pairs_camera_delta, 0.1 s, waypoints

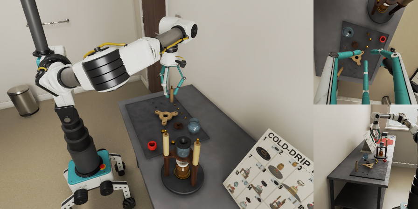R 60 -54 875, 2 83 56, -100 7 -7, 35, tips 0 -24 199, 20 12 199, -21 12 199. Base. Camera 1497, -5 -82 -57

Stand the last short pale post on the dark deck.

position x=+13 y=-50 z=+111 rotation rx=+0.3 ry=-0.3 rz=+0.4 grip=-1 thumb thumb_x=+0 thumb_y=+0 thumb_z=+0 index index_x=+0 index_y=+0 index_z=+0 middle middle_x=+0 middle_y=+0 middle_z=+0 | base forward=+0 left=+0 turn_left=+0.0
